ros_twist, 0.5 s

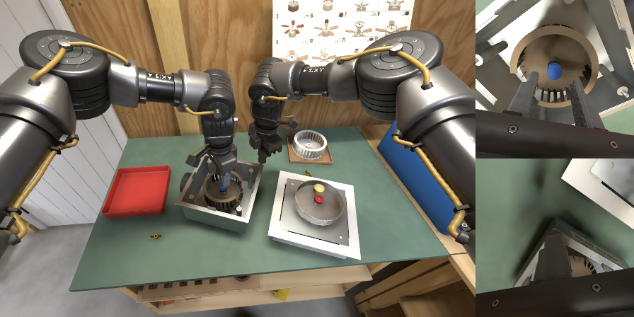R 608 -80 131, 0 0 -100, -87 -49 0, 0. L 537 48 131, 0 0 -100, 87 49 0, 42. Base. Head 0 47. Camera 130 0 648, 68 0 -73, 0 -100 0

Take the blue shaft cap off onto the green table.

right_twist: {linear: {x: 0.001, y: -0.001, z: -0.051}, angular: {x: 0.00, y: 0.00, z: 0.00}}
right_gripper: {position: 0.000}
left_twist: {linear: {x: 0.000, y: 0.000, z: -0.069}, angular: {x: 0.00, y: 0.00, z: 0.00}}
left_gripper: {position: 0.042}
cmd_vel: {linear: {x: 0.000, y: 0.000}, angular: {z: 0.000}}
head: {pan: 0.00, tilt: 0.00}
